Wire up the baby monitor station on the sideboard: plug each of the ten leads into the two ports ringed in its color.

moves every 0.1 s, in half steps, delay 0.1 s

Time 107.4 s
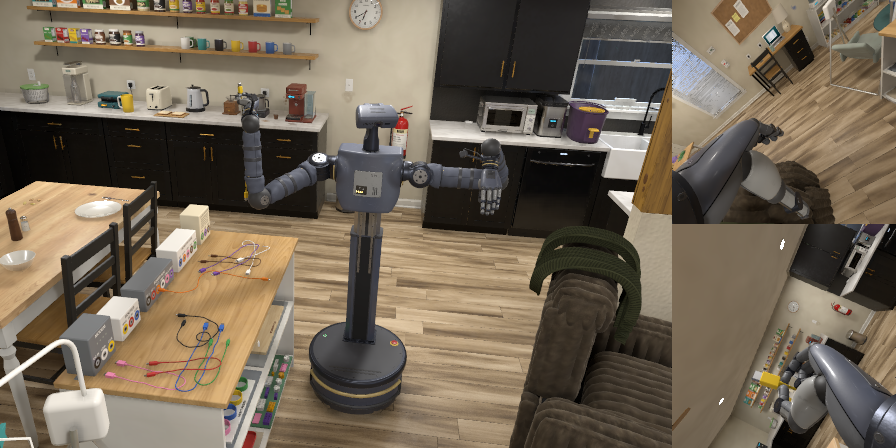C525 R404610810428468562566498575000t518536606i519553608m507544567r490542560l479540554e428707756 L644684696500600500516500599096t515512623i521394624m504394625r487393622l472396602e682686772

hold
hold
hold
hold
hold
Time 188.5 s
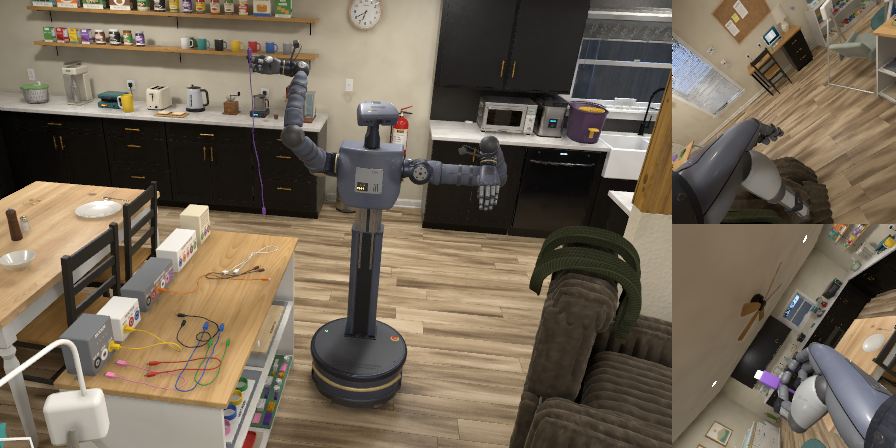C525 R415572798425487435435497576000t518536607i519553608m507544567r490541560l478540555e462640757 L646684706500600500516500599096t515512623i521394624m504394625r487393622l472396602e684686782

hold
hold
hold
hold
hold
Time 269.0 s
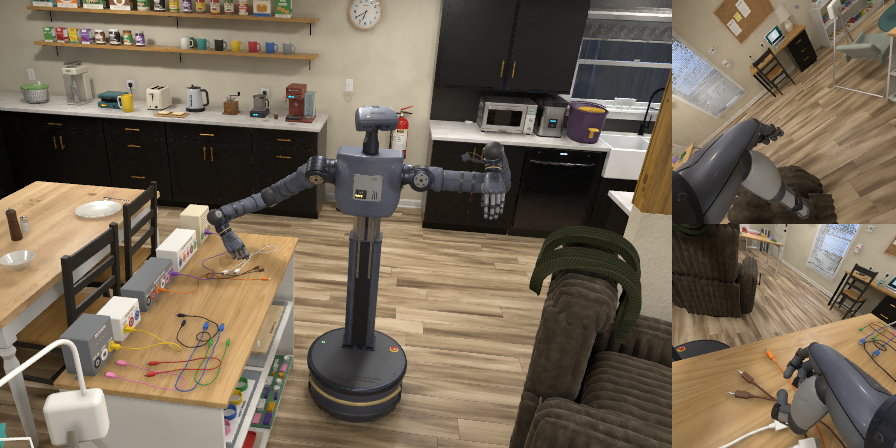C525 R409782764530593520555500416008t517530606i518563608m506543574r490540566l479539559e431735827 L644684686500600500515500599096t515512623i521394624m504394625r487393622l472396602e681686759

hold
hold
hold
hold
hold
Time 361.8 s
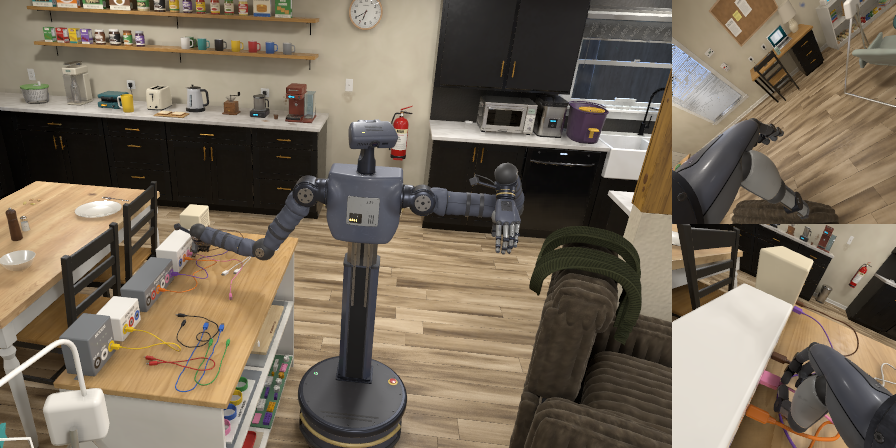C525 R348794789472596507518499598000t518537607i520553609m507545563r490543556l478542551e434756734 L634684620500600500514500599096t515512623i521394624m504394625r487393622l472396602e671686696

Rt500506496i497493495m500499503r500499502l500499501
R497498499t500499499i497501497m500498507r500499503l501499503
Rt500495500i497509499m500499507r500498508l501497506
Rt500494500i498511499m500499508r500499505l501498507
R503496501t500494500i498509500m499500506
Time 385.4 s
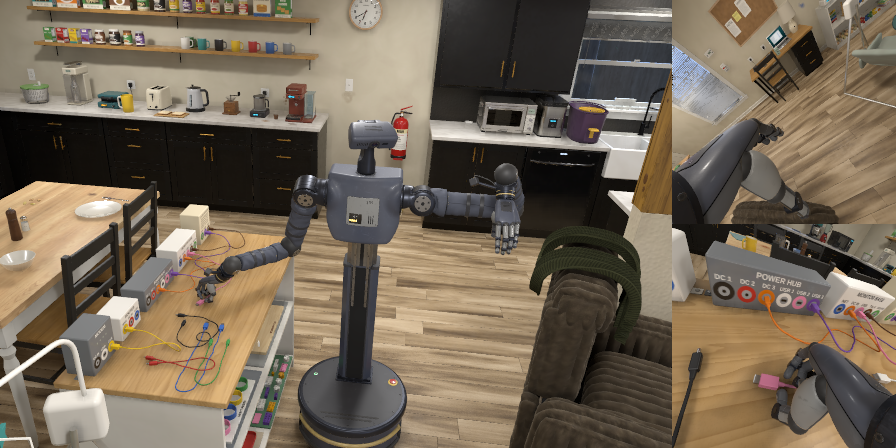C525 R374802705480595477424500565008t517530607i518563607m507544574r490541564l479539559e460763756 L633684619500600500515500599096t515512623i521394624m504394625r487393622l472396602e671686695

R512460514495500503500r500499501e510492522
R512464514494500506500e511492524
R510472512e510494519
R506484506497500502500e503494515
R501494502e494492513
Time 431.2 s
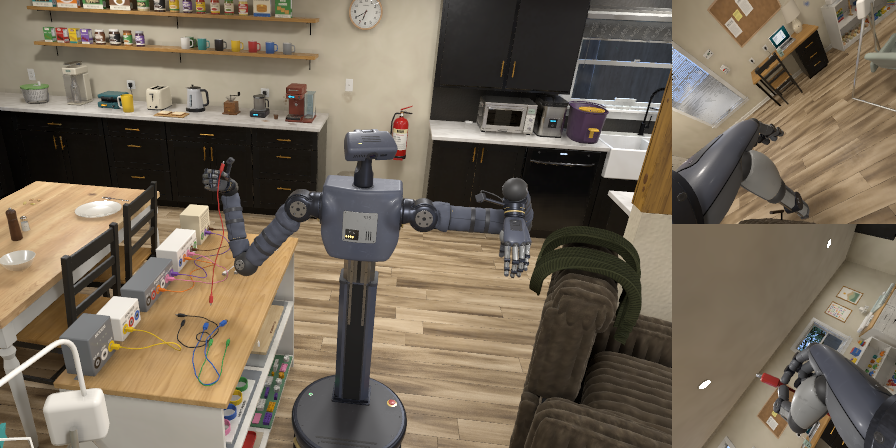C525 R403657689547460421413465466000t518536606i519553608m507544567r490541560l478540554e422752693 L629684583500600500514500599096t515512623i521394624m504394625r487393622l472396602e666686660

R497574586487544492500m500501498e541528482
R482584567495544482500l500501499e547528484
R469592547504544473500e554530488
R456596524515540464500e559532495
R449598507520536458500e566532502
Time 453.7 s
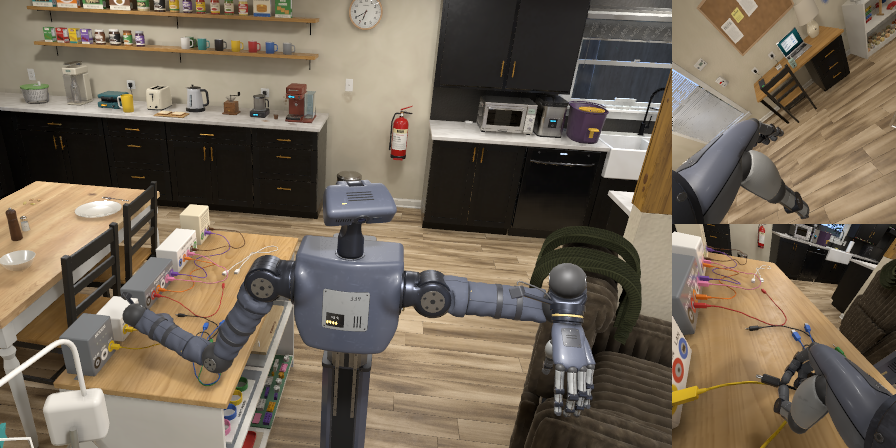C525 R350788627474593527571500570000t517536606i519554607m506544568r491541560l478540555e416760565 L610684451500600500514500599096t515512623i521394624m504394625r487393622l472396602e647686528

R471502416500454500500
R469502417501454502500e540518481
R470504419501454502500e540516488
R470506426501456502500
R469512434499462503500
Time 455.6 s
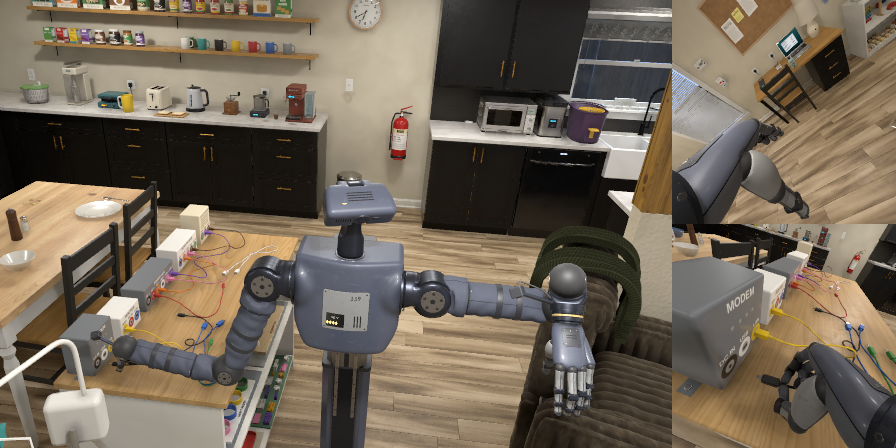C525 R331794593461592507518500598000t517536606i519554607m506544568r491541560l478540555e425764556 L610684451500600500514500599096t515512623i521394624m504394625r487393622l472396602e647686528

R477502501499508498500
R469502504498510497500
R467502505499508496500
R472502504501506497500
R481500503500502500500
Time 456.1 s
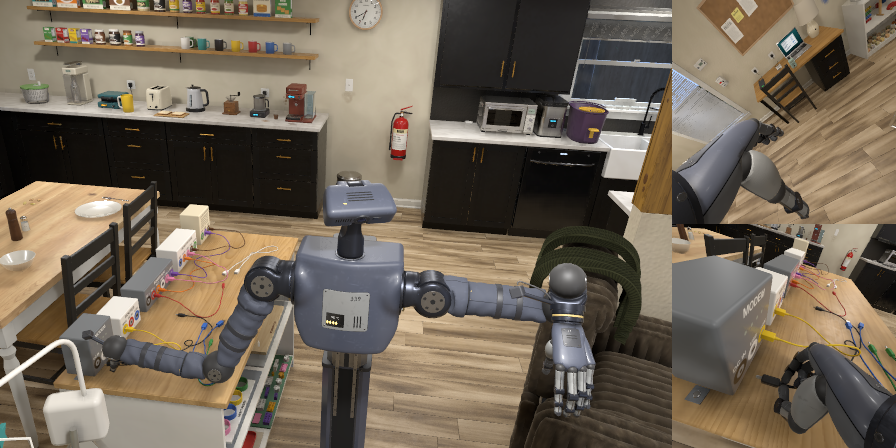C525 R325795594464593509524500597000t517536606i519554607m506544568r491541560l478540555e417761556 L610684451500600500514500599096t515512623i521394624m504394625r487393622l472396602e647686528

R491498501
R496498501
hold
hold
hold
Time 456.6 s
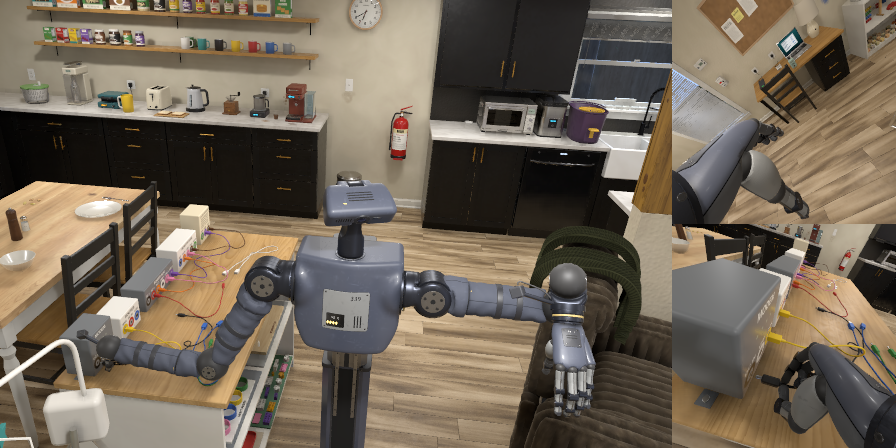C525 R322795594464593509524500597000t517536606i519554607m506544568r491541560l478540555e414759556 L610684451500600500514500599096t515512623i521394624m504394625r487393622l472396602e647686528

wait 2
R497500502500502500500
R494500502
R491500501501502497500
R491500501
R491500501500500500500
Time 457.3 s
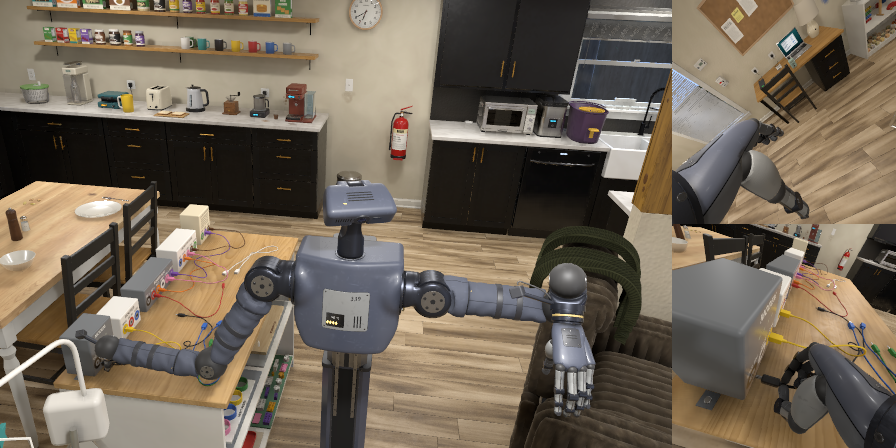C525 R321795595465593510526500597000t517536606i519554607m506544568r491541560l478540555e412758556 L610684451500600500514500599096t515512623i521394624m504394625r487393622l472396602e647686528

R494500502
R494498502
R492498503
hold
R496500501
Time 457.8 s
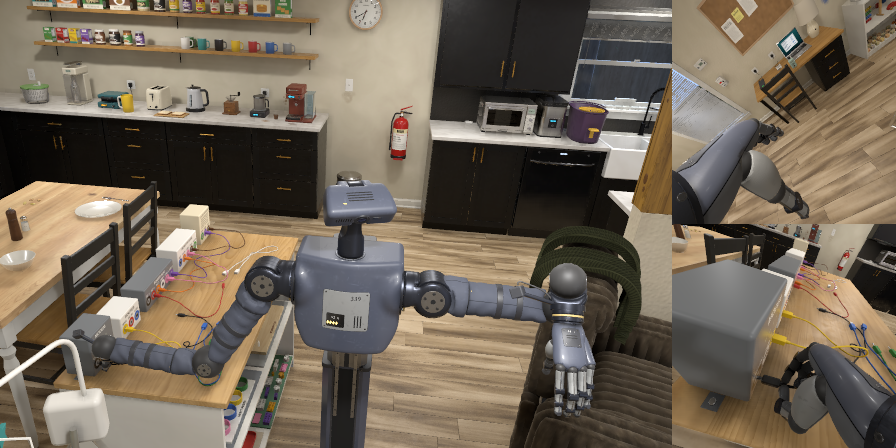C525 R320795595465593510526500597000t517537606i519554607m506544568r491541560l478540555e411757556 L611685451500600500514500599096t515512623i521394624m504394625r487393622l472396602e647686528

Rt501502499m500500499
Rt501503499i500497499r499501499l501500499
Rt502504498i501496498m500501498r499501498
R490500499t502507497i501493496m500501498l500501498
R486500500t502509496i502492495m500501497r500501498
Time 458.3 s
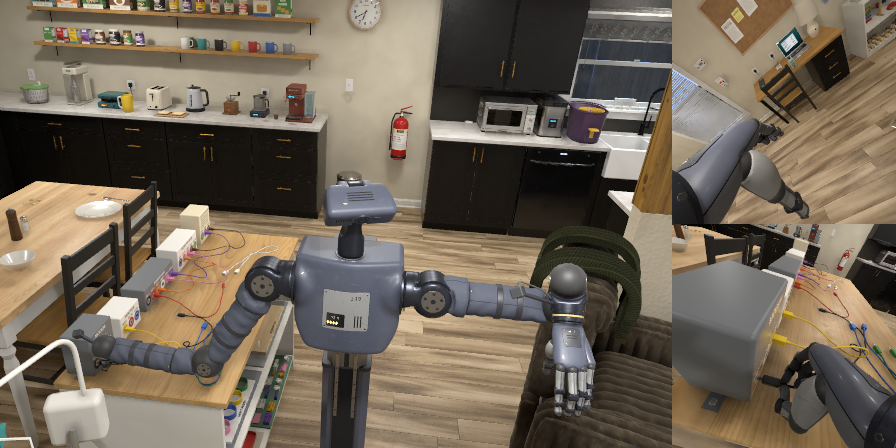C525 R320795595465593510526500597000t516537605i519554607m507544567r490542560l479540554e410757556 L611685451500600500514500599096t515512623i521394624m504394625r487393622l472396602e647686528

R483498499r500501498l500501498
R481498500i502491496m500500498r500501498
R478498500r500501498l500500498
R477496498m500500499
R468496499
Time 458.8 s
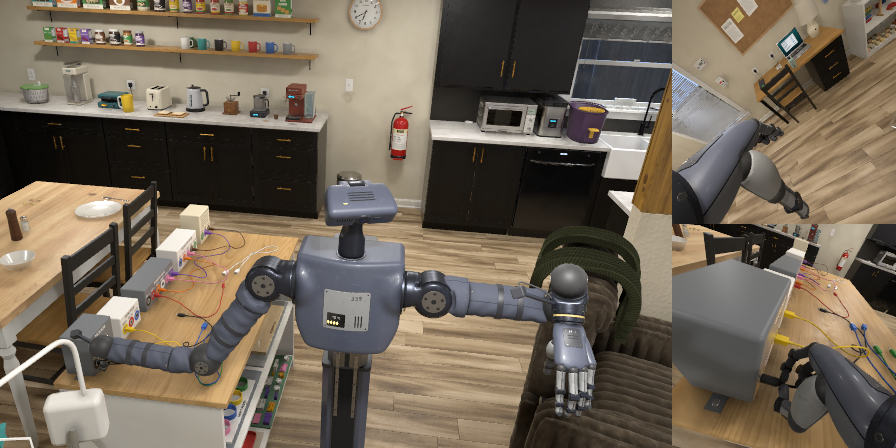C525 R319795595466593510527499596000t518537606i523554607m507545564r490543557l478542552e408756556 L611685451500600500514500599096t515512623i521394624m504394625r487393622l472396602e647686528

R464494500
R464494500
hold
R477496501
R488496501
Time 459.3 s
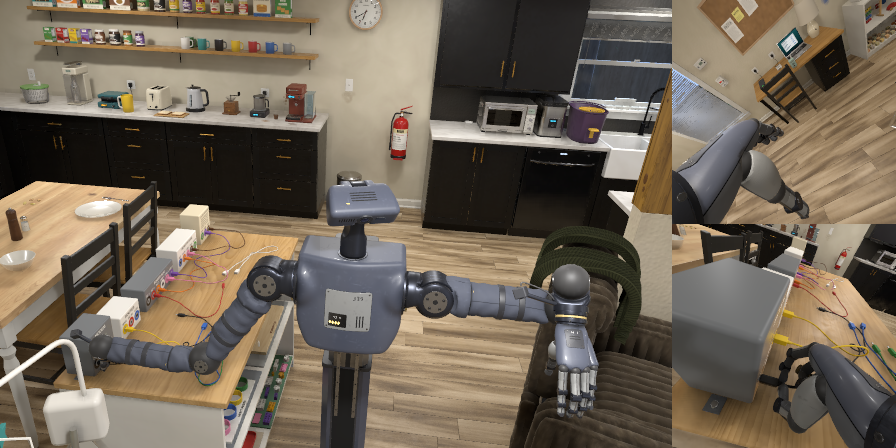C525 R319795595466593510528500596000t518537606i524553607m507545563r490543556l478541551e407755557 L612685451499600500514500599096t515512623i521394624m504394625r487393622l472396602e647686528

R493496500
R497498499
hold
R496498498
R496498498
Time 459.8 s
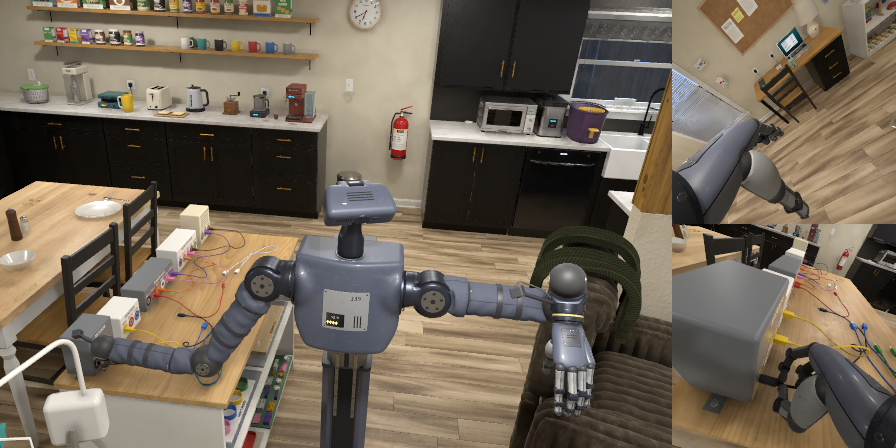C525 R319795595465593510526500597000t519536606i524553608m507545563r490543556l478541551e410756556 L611684451500600500514500599096t515512623i521394624m504394625r487393622l472396602e647686528

hold
hold
R501498497
R505498497
Rt500510495
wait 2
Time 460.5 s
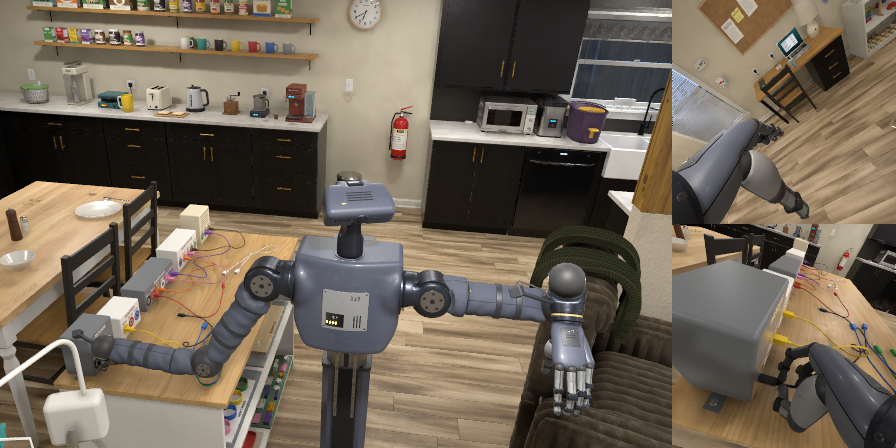C525 R319795595465593510526500597000t519537606i525553609m507545563r490543556l478541551e410757556 L610684452500600500514500599096t515512623i521394624m504394625r487393622l472396602e647686528

R502500499i496491494
Rt500506496i496494495m500500502r500499502l501500501
R502502499t499499499i495502498m500499507r500498506l501498506
R503500501t500493501i497509499m500500508r500498505l501498505
R507494500t500492502i498510500r500498507l501498507
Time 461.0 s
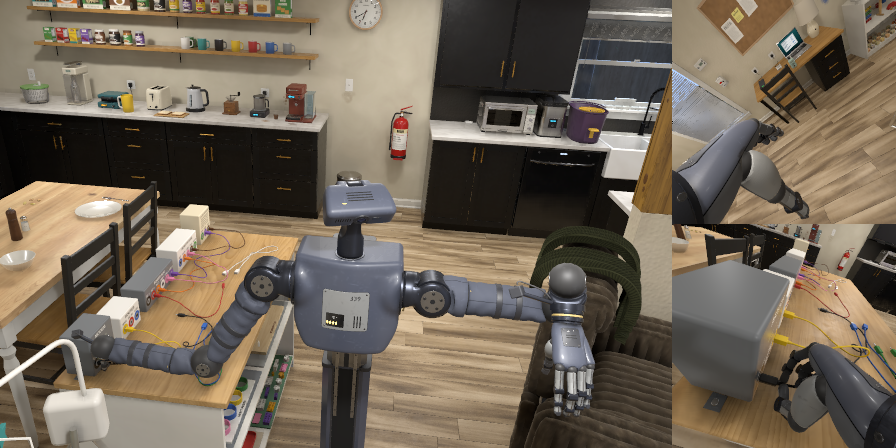C525 R319795595465593510526500597000t518537606i521554608m507544566r490542558l478541552e410757556 L610684451500600500514500599096t515512623i521394624m504394625r487393622l472396602e647686528

R509486499t500494500i498508500m500500505r500499505
R515478497t500498500l500500503
R522468497i499500500e518510502
R539462501
R553458511
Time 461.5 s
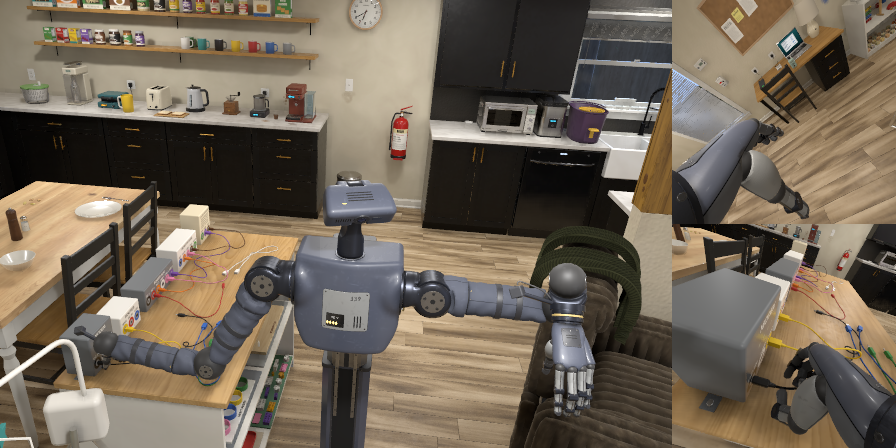C525 R322791594464593510526500597008t518531607i518564608m507544574r490540566l479539559e413758556 L610684451500600500514500599096t515512623i521394624m504394625r487393622l472396602e647686528

R564464527499498498500
R570474547499496498500
R573486567500494500500
R570494576500494500500e558522541
R563496573502496499500e552516542
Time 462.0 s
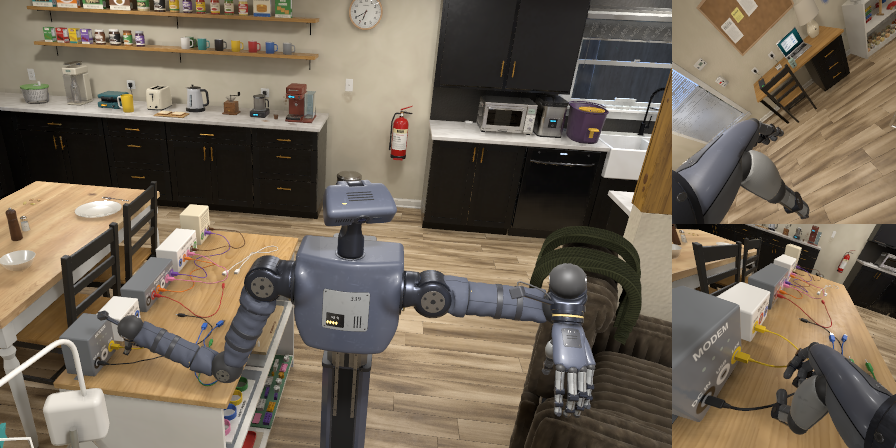C525 R339782604464593508523500597008t518531607i518563608m507544574r490540566l479539559e426764560 L610685451500600500514500599096t515512623i521394624m504394625r487393622l472396602e647686528

R556498566502496499500
R547498557499496498500
R540500550499496498500
R537498545
R536500543500498500500
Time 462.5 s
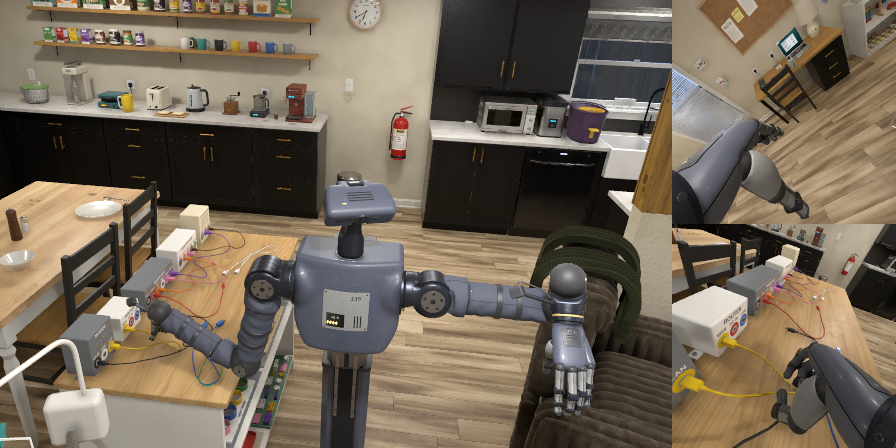C525 R353782621465593507519500598008t518531607i518563608m507544574r490540566l479539559e437767569 L610685451500600500514500599096t515512623i521394624m504394625r487393622l472396602e647686528

R536498543500498500500
R535498542500496500500
R530500538e528498525
R526500533502498499500
R521500524
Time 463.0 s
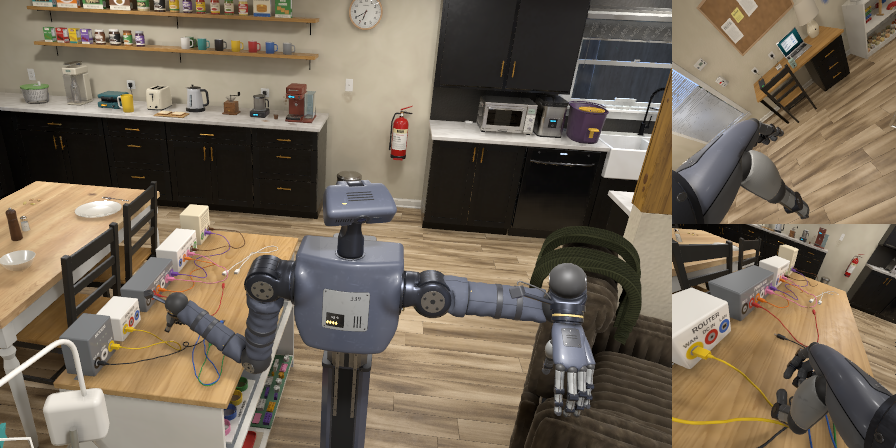C525 R362781632465593506516500599008t518531607i518563608m507544574r490540566l479539559e444768574 L610684451500600500514500599096t515512623i521394624m504394625r487393622l472396602e647686528

R513500516
R504500507
hold
hold
B496500500
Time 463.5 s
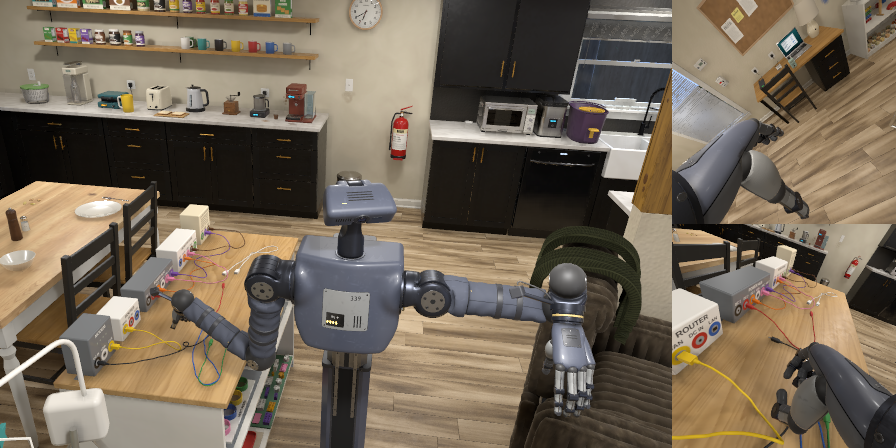C525 R365781636465594506516499599008t518531607i518563608m507544574r490540566l479539559e447767576 L610685451500600500514500599096t515512623i521394624m504394625r487393622l472396602e647686528

B485500500
B470500500
B456500500
B446500500
B442500500
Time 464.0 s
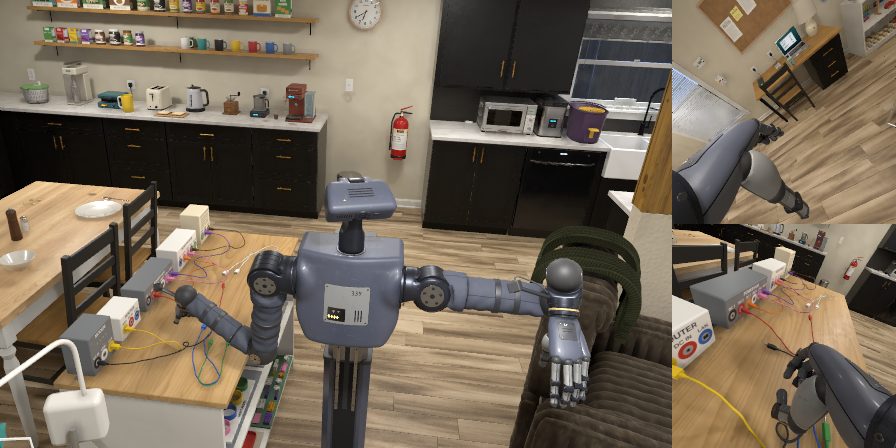C525 R367781646465594507516499599008t518531607i518563608m507544574r490540566l479539559e448767587 L612685461500600501514499599096t515512623i521394624m504394625r487393622l472396602e649686539

B444500499
B452500499
B464500499
B479500500
hold
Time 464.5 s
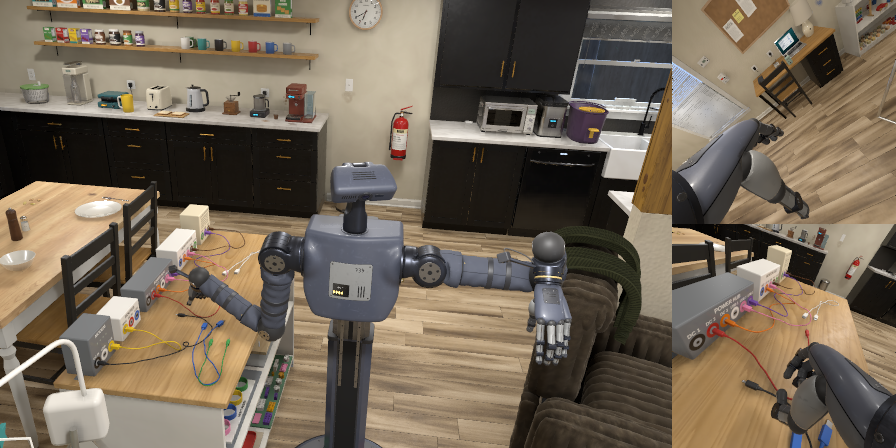C525 R371782674465594506516500599008t518531607i518563608m507544574r490540566l479539559e452767614 L616684490500600500514500599096t515512623i521394624m504394625r487393622l472396602e652686565

hold
hold
hold
hold
hold
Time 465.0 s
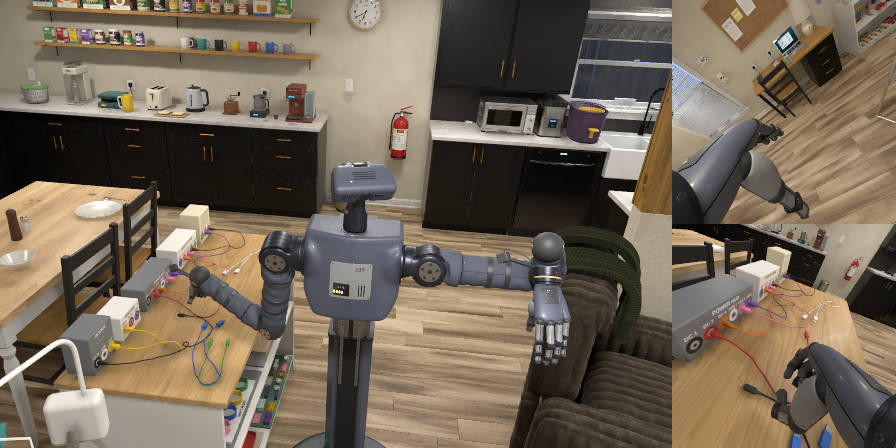C525 R371781675465594506516499599008t518531607i518563608m507544574r490540566l479539559e452767616 L616685490500600500514500599096t515512623i521394624m504394625r487393622l472396602e653686567

hold
hold
R494512499
R489528502
R483544504
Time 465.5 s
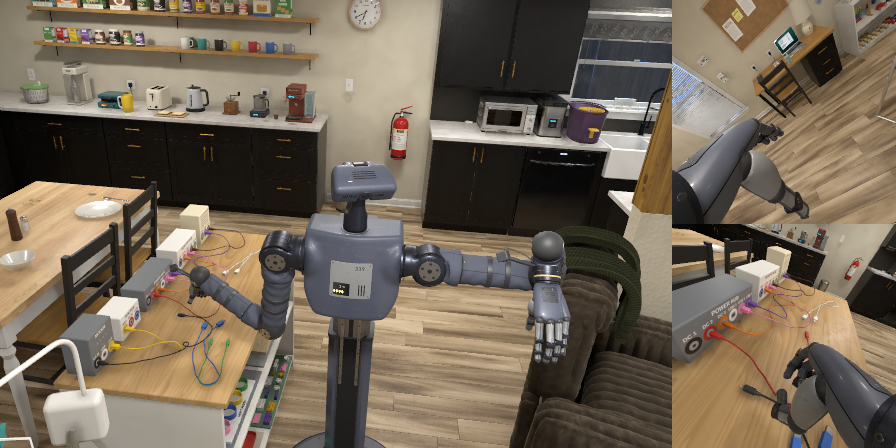C525 R370782675465594506516499599008t518531607i518563608m507544574r490540566l479539559e452767616 L616685490500600500514500599096t515512623i521394624m504394625r487393622l472396602e653686567

R481550503
R482544502
R487532502
R494518502
R498508501
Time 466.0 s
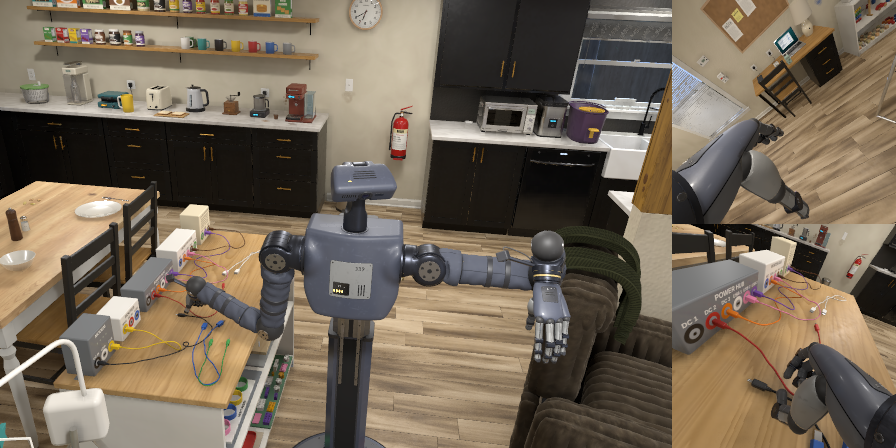C525 R366793676465594506516499599008t518531607i518563608m507544574r490540566l479539559e451767614 L616684491500600500514500599096t515512623i521394624m504394625r487393622l472396602e653686567

hold
hold
hold
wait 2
R497510499
R493520500
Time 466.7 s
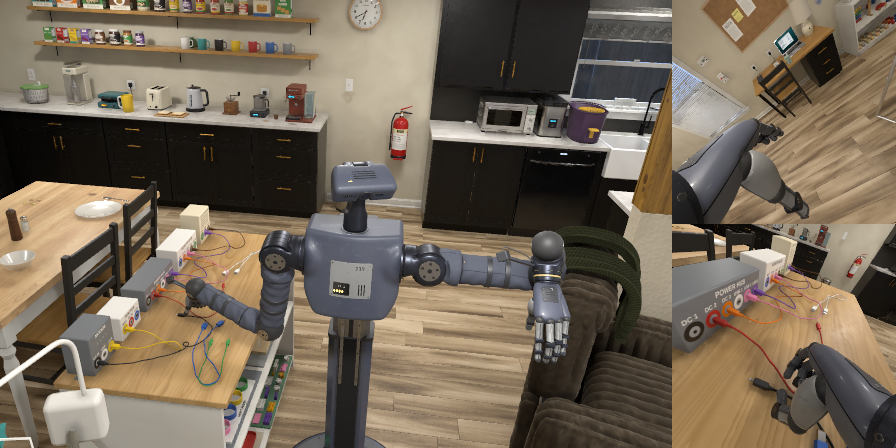C525 R366794676465594506516499599008t518531607i518563608m507544574r490540566l479539559e451767614 L616684491500600500514500599096t515512623i521394624m504394625r487393622l472396602e653686567

R488528501
R487532502
R488530501
R491524501
R494516502
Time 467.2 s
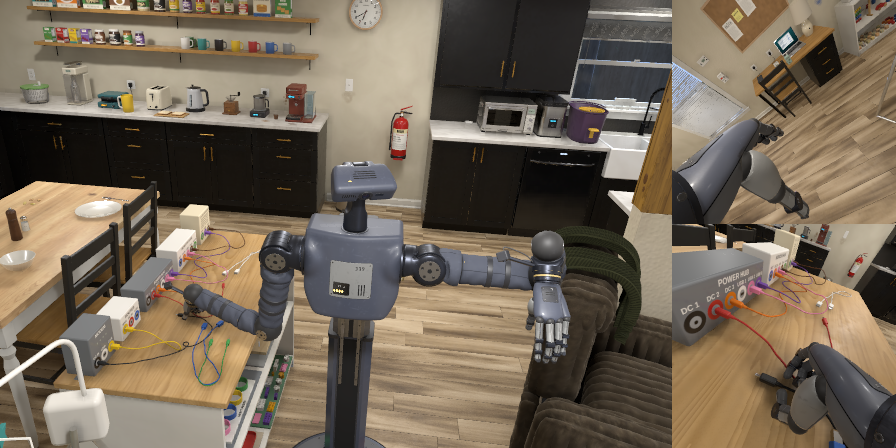C525 R363801676465594506516499599008t518531607i518563608m507544574r490540566l479539559e449767614 L616684491500600500514500599096t515512623i521394624m504394625r487393622l472396602e653686567

R496510501
hold
hold
Rt500504500i501496500
Rt500505500i501495500
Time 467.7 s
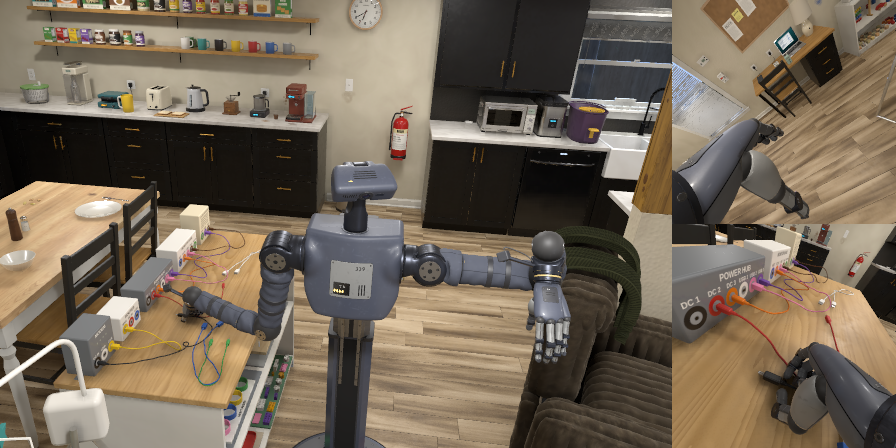C525 R362803676465593506516499599008t518531607i518563608m507544574r490540566l479539559e448767614 L616685491500600500514500599096t515512623i521394624m504394625r487393622l472396602e653686567

Ri501495500
Ri500495500
Ri500495500
Rt499501500i500495500
Rt500502500i501494500
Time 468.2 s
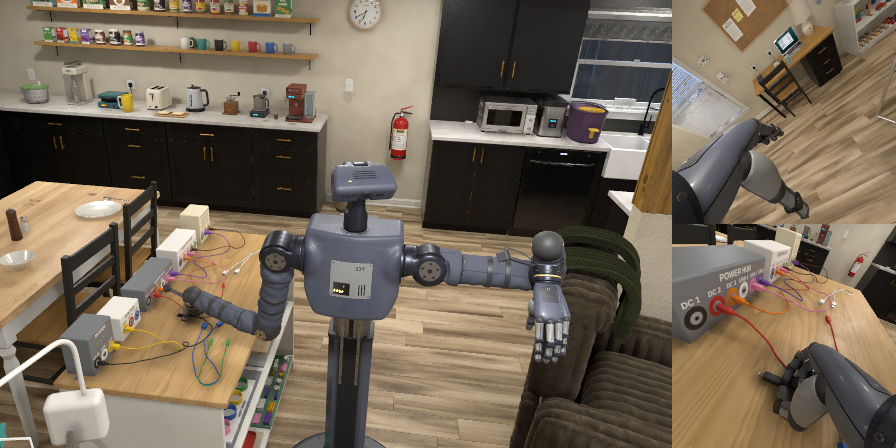C525 R362803676465593506516499599000t518536607i518557609m507544574r490540566l479539559e448767614 L616685491500600500514500599096t515512623i521394624m504394625r487393622l472396602e653686567

Rt500500499i501497499
Rt500503498i501495497m500500498r500500498l500500498
Rt500504498i501495497m500500497r500500497l501500497
Rt500504498m500500497
R500500500m500500497r500500497l501501497
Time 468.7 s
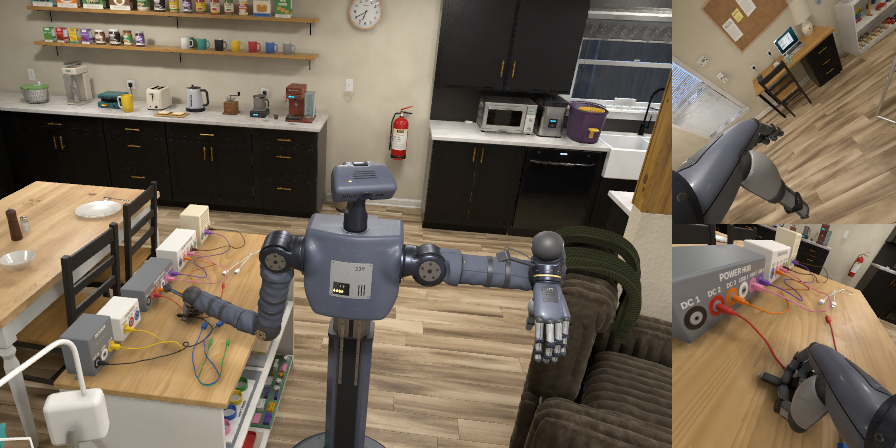C525 R362803676465594506516499599000t518537606i519554608m507544572r490540563l479539557e448767614 L616685491500600500514500599096t515512623i521394624m504394625r487393622l472396602e653686567

R500496500m500500497r500500497
R500492500m500500497l500500498
R498488501m500500497r500500497l500500498
R498482501m500500497r500501498
R500476500
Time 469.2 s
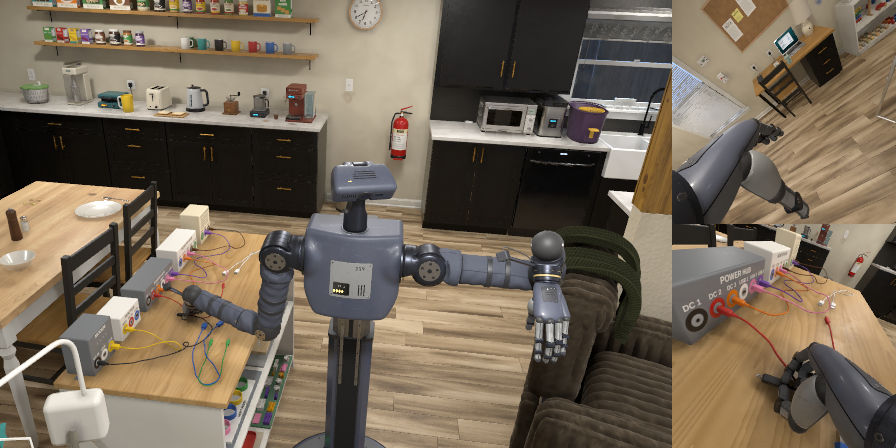C525 R362802676465594506516499599000t517537606i519553608m507544567r490540559l479540554e448767614 L616684491500600500514500599096t515512623i521394624m504394625r487393622l472396602e653686567

R500472500m500501498r500501499l500501499
R500472500e501498509
R500474500
R500480500r499501499l500501499
R500488500
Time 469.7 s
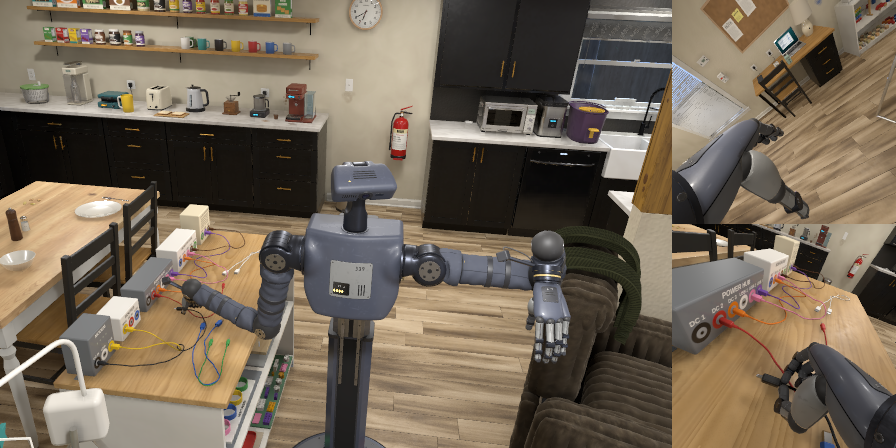C525 R362795676465594506516499599000t517537606i519553608m507545565r490541558l478541553e448767615 L616684491500600500514500599096t515512623i521394624m504394625r487393622l472396602e653686567

hold
R500500500
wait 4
R493498504t501504498i501495497m500500499r500501499
R485494510t501505498
R473492520500504500500l500500499
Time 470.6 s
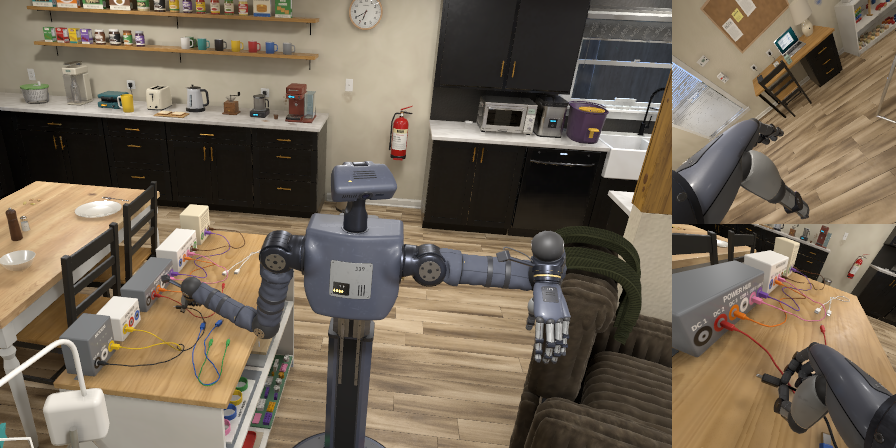C525 R361794677465594506516499599000t518537606i520553608m507545564r490542557l478542552e447767616 L616685491500600500514500599096t515512623i521394624m504394625r487393622l472396602e653686567

R461492528499506498500m500500499
R453496531499508496500
R448500530499506496500
R452506522499504498500
R462506515500504500500
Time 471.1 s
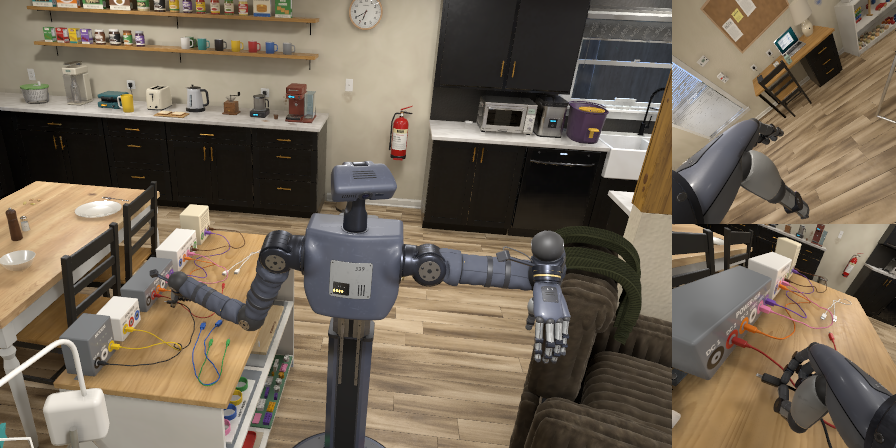C525 R350793684468594507521500598000t518537606i520553608m507545563r490543557l478542551e434762620 L616684491500600500514500599096t515512623i521394624m504394625r487393622l472396602e653686567

R475506509
R484504505
R494502502
hold
R499500498
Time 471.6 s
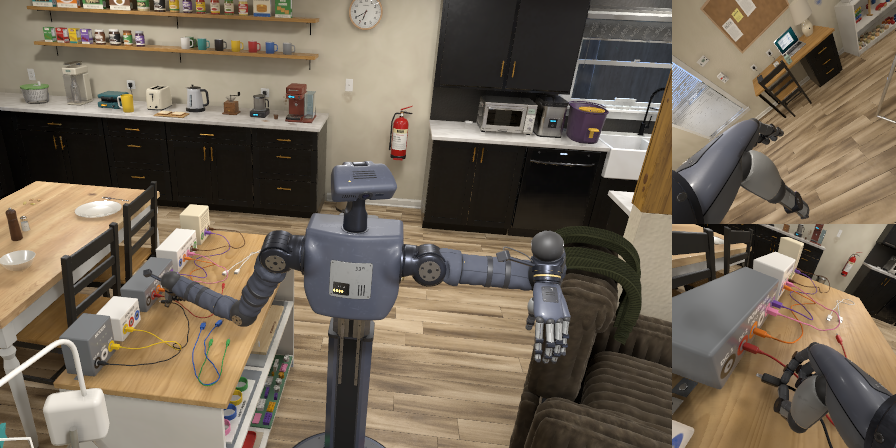C525 R345794686468594508522500598000t518537606i520553608m507545563r490543557l478542551e428759622 L616684491500600500514500599096t515512623i521394624m504394625r487393622l472396602e653686567

hold
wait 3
R489502502
R479504504501498497500
R467502505
R466502506499500498500
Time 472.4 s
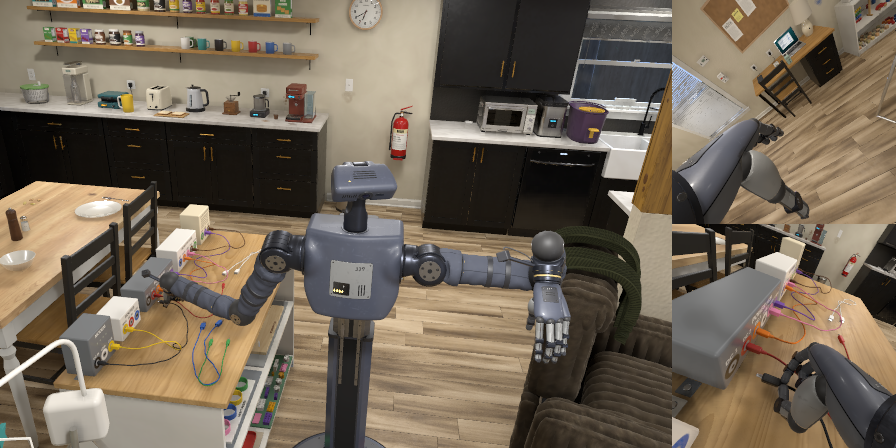C525 R343795686468595508522499598000t518537606i520553608m507545563r490543557l478542551e426758623 L616685491500600500514500599096t515512623i521394624m504394625r487393622l472396602e653686567

R472502504
R481500503
hold
R496498501
hold
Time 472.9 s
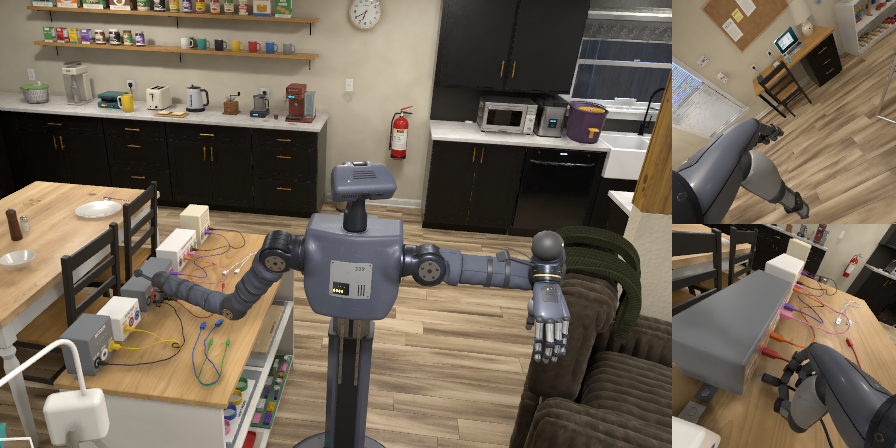C525 R336795687469595507522500598000t518537606i520553608m507545563r490543557l478542551e420754624 L616684491500600500514500599096t515512623i521394624m504394625r487393622l472396602e653686567

hold
hold
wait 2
R498500501501500497500
R495500503501498497500
R492500503499498498500
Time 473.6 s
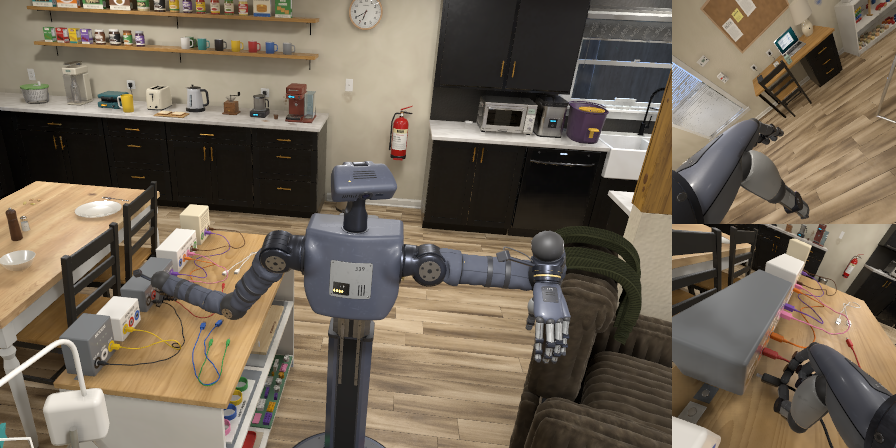C525 R336795687470595507522499598000t518537606i520553608m507545563r490543557l478542551e419754625 L616685491500600500514500599096t515512623i521394624m504394625r487393622l472396602e653686567

R492502503
R492500503
R494498502
R494498502
R491500501
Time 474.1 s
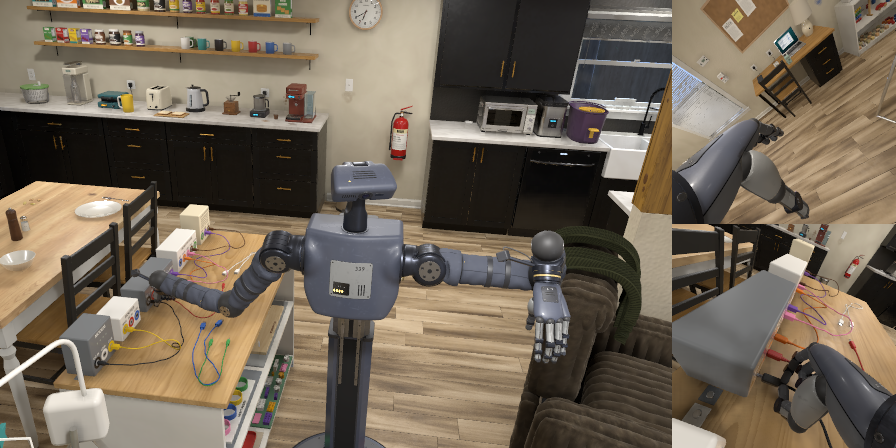C525 R334795687470595506521500598000t518537606i520553608m507545563r490543557l478542551e417752625 L616684491500600500514500599096t515512623i521394624m504394625r487393622l472396602e653686567

hold
hold
hold
R490498499t501507496i501493496
R484498498t501509495i501491495
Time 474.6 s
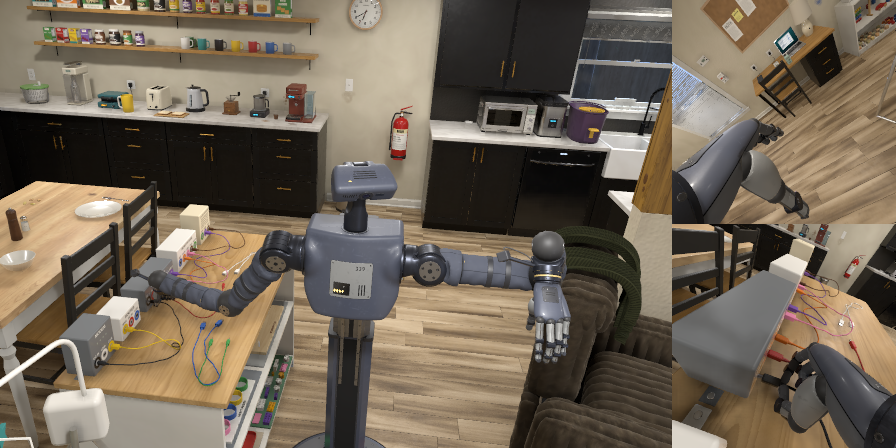C525 R334795688471595507521500598000t517537606i520553608m507545563r490543557l478542551e417752626 L616685491500600500514500599096t515512623i521394624m504394625r487393622l472396602e653686567

R480496499
R477496498t501509495
R474496498
R470494498r500501499
R467492500
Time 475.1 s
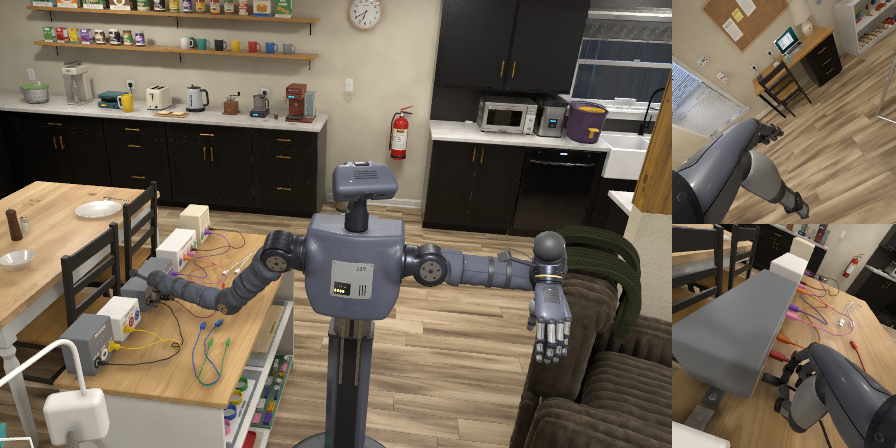C525 R333795688471595506522500598000t517537606i520553608m507545563r490543557l478542551e415750626 L616685491500600500514500599096t515512623i521394624m504394625r487393622l472396602e653686567

R471494500
R469494501
R471496500
R482498502
R494498502
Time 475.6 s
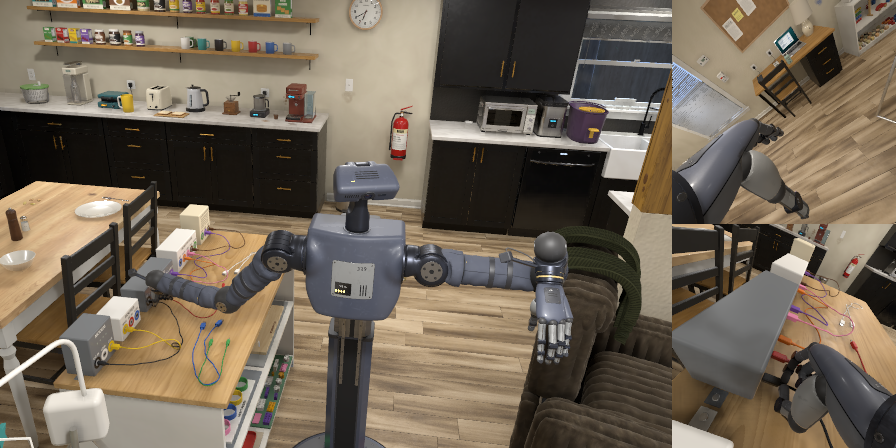C525 R332795688471596506522500598000t517537606i520553607m507545563r490543556l478542551e413749626 L617685490500600500514500599096t515512623i521394624m504394625r487393622l472396602e653686567

R500498500
R503500498
R503500498
hold
hold
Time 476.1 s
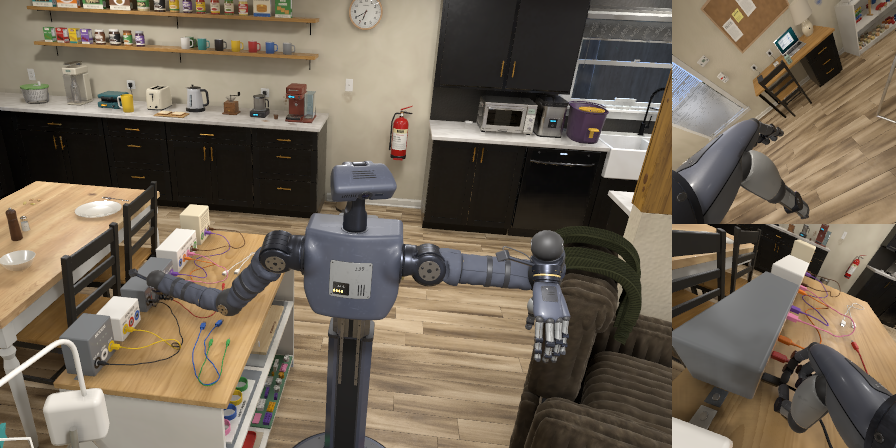C525 R332795688470595507521500598000t518537606i521553608m507545563r490543556l478542551e416751626 L616684491500600500514500599096t515512623i521394624m504394625r487393622l472396602e653686567

hold
R502500499t501508496i500492495r500499501
R501500497t500502498i499498497m500499504r500498504l500500502
Rt500496501i499507499m500499509r500498507l501498503
Rt500494501i499510500m500500507r500498508l501498507
R504496499t500493501i499510501m499501505l501498506
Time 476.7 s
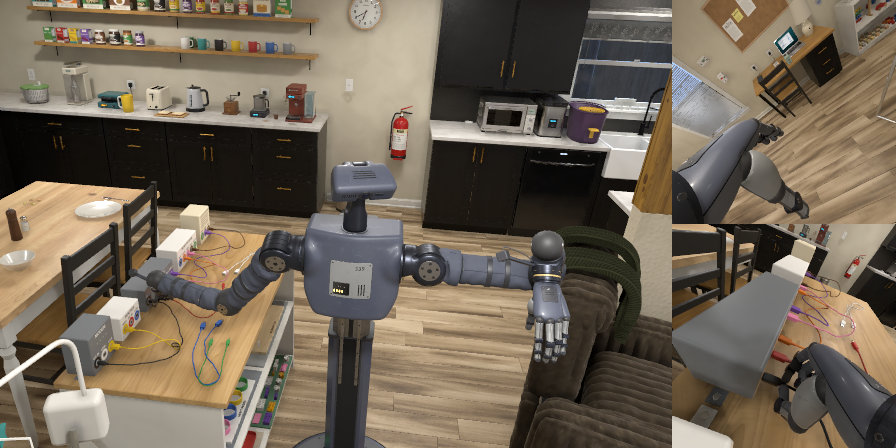C525 R332795687470595506521500598000t518536606i519556607m507544569r490541561l478540553e415751626 L616684491500600500514500599096t515512623i521394624m504394625r487393622l472396602e653686567

R506490501t500496500i499505501m499500504r500499503
R512480499r500500502
R519470497m500500501l500500501
R534462497500502500500m500500501
R548460500500508500500
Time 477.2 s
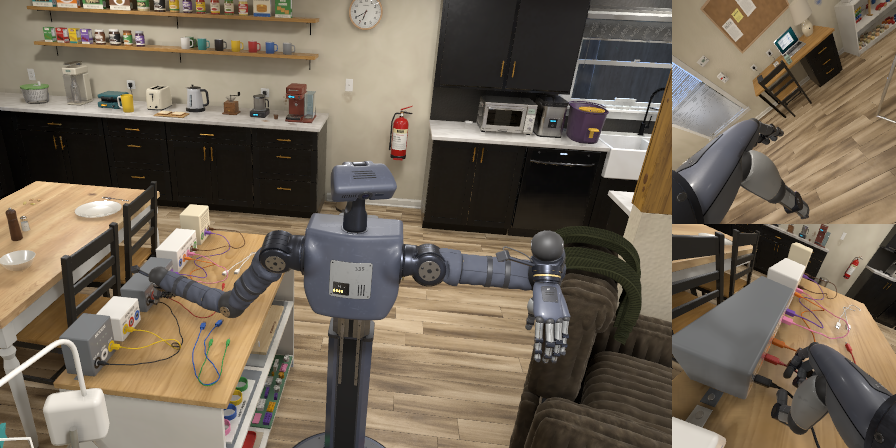C525 R336790687470595507521500598009t518531606i518564608m506544574r490540566l478539559e418753625 L616684491500600500514500599096t515512623i521394624m504394625r487393622l472396602e653686567

R563464511501516502500
R574474525501526502500e531516503
R582488541501538502500
R586496554501548502500
R587502560501552502500
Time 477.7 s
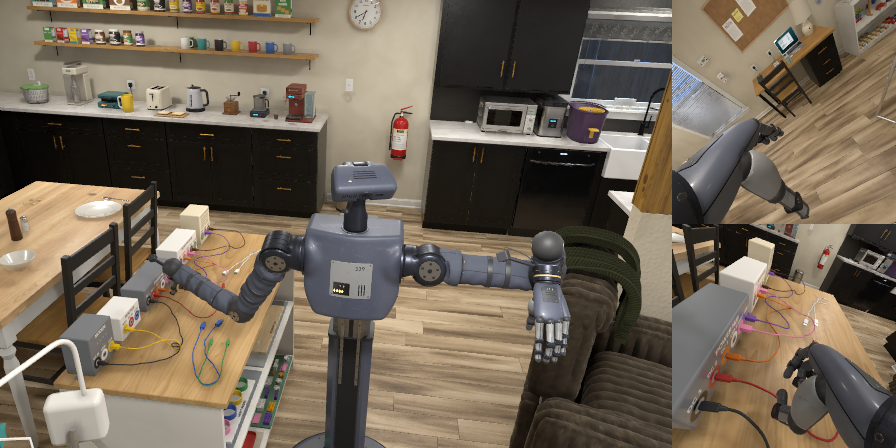C525 R354783694471595514543500590008t518531606i518564608m506544574r490540566l478539559e426757625 L616685491500600500514500599096t515512623i521394624m504394625r487393622l472396602e653686567

R588506561501554502500
R587506562503556501500
R585504564504558502500
R580506560504554502500
R571512554503548501500
